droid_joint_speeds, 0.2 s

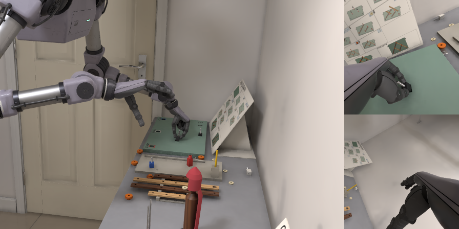R joints -35 30 140 -161 20 168, 350 -149 346, 70 8 -71, 60 48 64, 96, tips 15 -12 123, 26 105 124, 5 106 125, -16 106 122, -40 102 103. L joints -9 23 85 21 -49 19, 389 432 41, -14 -16 -98, -94 -30 18, 4, tips 16 -33 124, 22 -59 125, 5 -45 63, -12 -43 56, -28 -40 51. Torso joints 579. Base. Camera 494 -1234 690, -8 95 -31, 99 10 6

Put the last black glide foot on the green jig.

[-0.01, 0.00, 0.00, -0.01, 0.00, 0.01, 0.00, 0.000, 0.000, 0.000, 0.000, 0.000, 0.000, 0.000, 0.000, 0.000, 0.000, 0.000, 0.000, 0.000, 0.000, 0.000, -0.15, -0.11, 0.05, -0.42, 0.33, 0.14, 1.00, 0.000, 0.000, 0.000, 0.000, 0.000, 0.000, 0.000, 0.000, 0.000, 0.000, 0.000, 0.000, 0.000, 0.000, 0.000, 0.000, 0.000, 0.000, 0.00]
